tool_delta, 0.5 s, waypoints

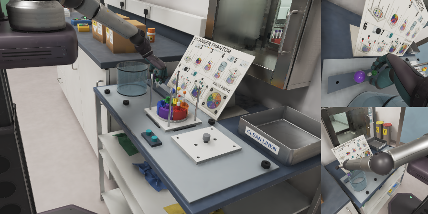R 12 479 1264, -4 100 0, 98 4 -19, 24, tips 15 27 124, 24 66 125, 6 66 125, -10 40 66, -22 39 59. Base. Camera 1317, 3 44 90, 100 -6 0

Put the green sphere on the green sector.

R500501521500501500501t500499501i500499500m500500500r500500500l501500499
